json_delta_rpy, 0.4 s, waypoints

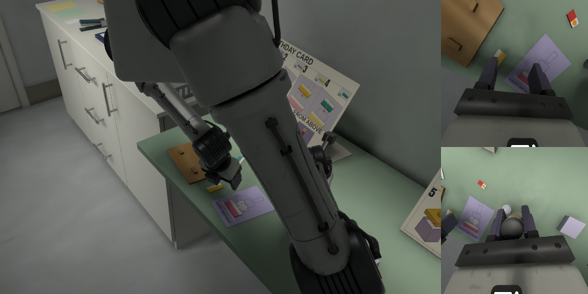R 266 91 139, 21 53 -82, 93 -36 1, 28. L 57 191 64, 19 37 -91, 87 -50 -3, 58. Base. Camera 82 -643 825, -4 79 -62, 100 5 0

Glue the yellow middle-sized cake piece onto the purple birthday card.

{"right": {"position": {"x": 0.1, "y": -0.4, "z": 0.1}, "rotation": {"roll": 0.0, "pitch": 0.0, "yaw": -0.5}, "grip": 0.00}, "left": {"position": {"x": -18.6, "y": 15.9, "z": 0.2}, "rotation": {"roll": 3.3, "pitch": -1.7, "yaw": 30.8}}, "base": {"forward": -0.3, "left": 0.4, "turn_left": 0.0}}
